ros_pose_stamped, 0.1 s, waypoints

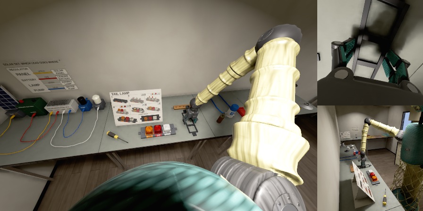R 544 -501 15, 1 -1 -100, -24 -97 0, 86. Base. Head -22 46. Camera 125 -31 807, 64 -26 -72, -37 -93 0
pose: {position: {x: 0.5443, y: -0.5012, z: 0.0148}, orientation: {x: 0.993, y: -0.118, z: 0.003, w: 0.003}}
gripper: {position: 0.0856}
base: {forward: 0.0000, left: 0.0000, turn_left: 0.000}
head: {pan: -0.383, tilt: 0.804}

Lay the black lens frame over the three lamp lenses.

pose: {position: {x: 0.5443, y: -0.5012, z: 0.0148}, orientation: {x: 0.993, y: -0.114, z: 0.005, w: 0.002}}
gripper: {position: 0.0725}
head: {pan: -0.370, tilt: 0.804}
